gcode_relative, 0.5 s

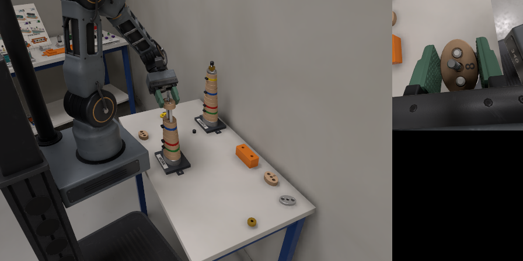R 299 -56 268, -18 -79 -59, -98 22 0, 43. Base. Camera -155 -781 723, 51 65 -56, 79 -62 0

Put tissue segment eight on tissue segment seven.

G91 G1 X1.1 Y1.8 Z-42.7 A-5.3 B1.1 C0.0 S41.6
